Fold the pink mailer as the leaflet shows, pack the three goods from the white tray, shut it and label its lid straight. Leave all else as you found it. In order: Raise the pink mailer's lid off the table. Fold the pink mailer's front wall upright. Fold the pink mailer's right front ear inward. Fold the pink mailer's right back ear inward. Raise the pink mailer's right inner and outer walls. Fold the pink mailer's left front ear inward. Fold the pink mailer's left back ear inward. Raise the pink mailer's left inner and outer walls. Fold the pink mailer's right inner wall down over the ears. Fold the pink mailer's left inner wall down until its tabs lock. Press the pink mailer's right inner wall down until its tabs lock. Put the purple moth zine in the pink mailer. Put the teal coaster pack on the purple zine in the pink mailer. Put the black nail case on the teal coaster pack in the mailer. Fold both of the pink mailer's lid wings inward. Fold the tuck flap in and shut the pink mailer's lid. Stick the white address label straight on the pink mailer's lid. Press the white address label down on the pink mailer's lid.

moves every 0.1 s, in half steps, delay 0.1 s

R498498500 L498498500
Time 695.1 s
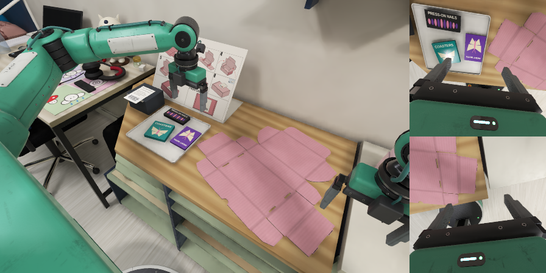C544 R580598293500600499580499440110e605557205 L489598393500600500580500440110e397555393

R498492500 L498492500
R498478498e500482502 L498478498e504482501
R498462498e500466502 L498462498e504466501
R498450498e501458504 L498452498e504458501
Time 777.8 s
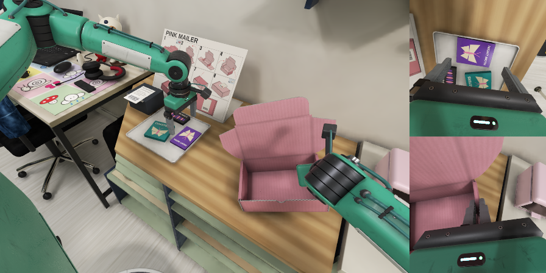C544 R581607334541568561591463480008e594561215 L484619391500600500443500418110e394536391

R482516499505532507500e493520545
R482516499505532507500e493520543 L498498498
R482516499505532507500e491524543
R484518500507528507500e490524537
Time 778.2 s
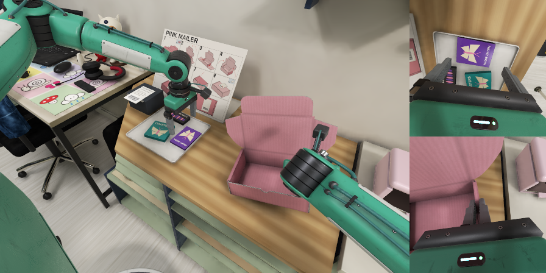C544 R577610334549569553586469460008e593565224 L484619391500600500443500418110e394536391

R484522500507526507500
R486524500509524507500
R488524500509522507500
R490524500509518507500
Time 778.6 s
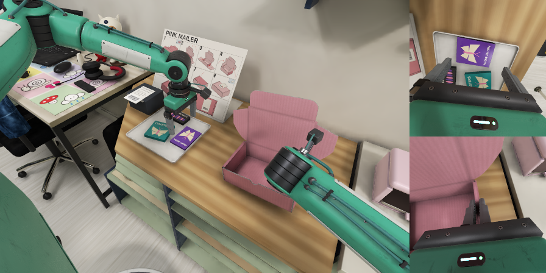C544 R574614334554571545578478442008e591570230 L484619390500600500443500418110e394536391

R492524501509512507500
R496522499509506505500
R498522500509502505500
R500520500507500505500
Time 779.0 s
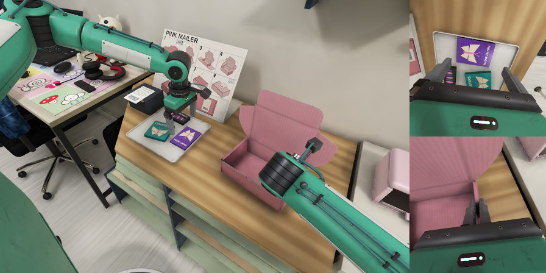C544 R572620334553572544572489432008e590575230 L484619391500600500443500418110e394536391

R500512498
hold
hold
R498504500
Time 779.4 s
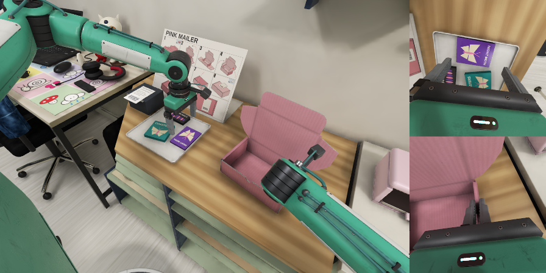C544 R572623335550572547572495431008e590577228 L484619390500600500443500418110e394536391

R498506500500500498510
R500506500500500498507
R500502498
R500500498498500498500
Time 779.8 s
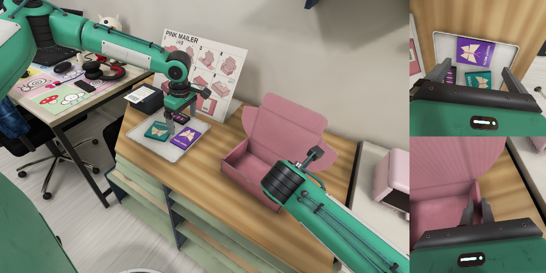C544 R572624335550572548573495431017e590578228 L484619390500600500443500418110e394536391

R500500500
R509512507501500506500
R516526515504502511500
R513538510503502509500e496514499
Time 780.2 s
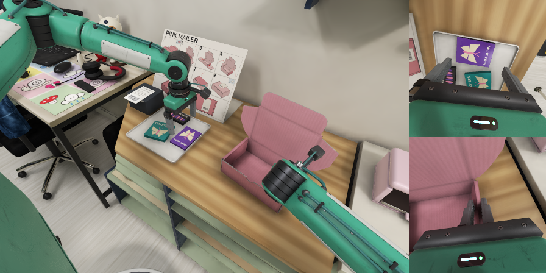C544 R572625335549573548573496431016e590578228 L483619390500600500443500418110e394536391

R505540505501500504494e495512503
R500532500
R500526498
hold
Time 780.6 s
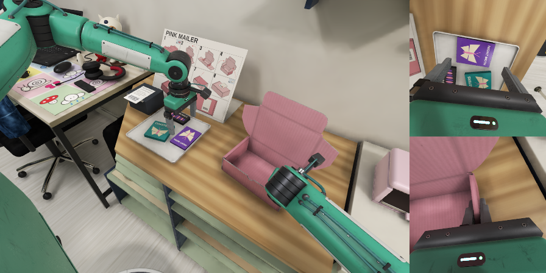C544 R574633337546574549572500431010e589581228 L484619390500600500443500418110e394536391

R500508498500500498490
R500508498500500498500
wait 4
R500514498
R500524498
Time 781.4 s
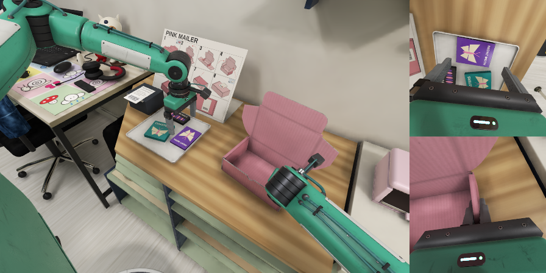C544 R574633337546575548573500431009e589581228 L483619390500600500443500418110e395536391

R500534498
R500546498
R500550498
R501548496
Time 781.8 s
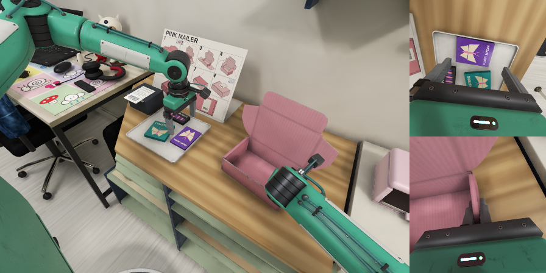C544 R574634337545575548573500431010e589581228 L483619390501600500443501418110e395536392

hold
hold
hold
hold
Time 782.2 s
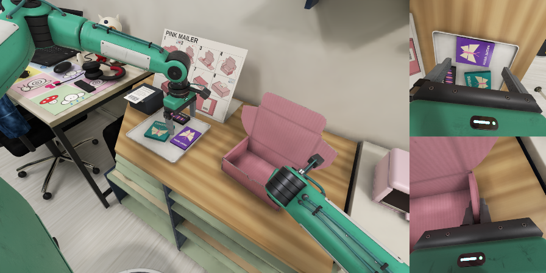C544 R574634337545575548573500431009e589582228 L483619390501600500443501418110e395536392

R500544498503502496510
R500544498503502496505
R502542498
hold
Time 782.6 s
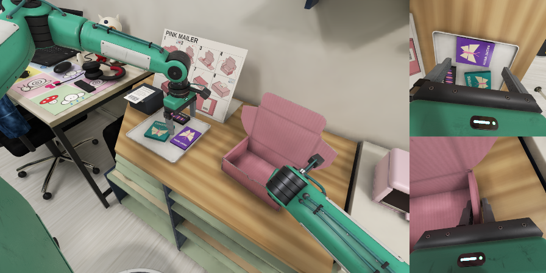C544 R573635337544577547573500431016e589582228 L483619390500600500443500418110e395536392

hold
hold
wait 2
R504524501508502489526
R504516501
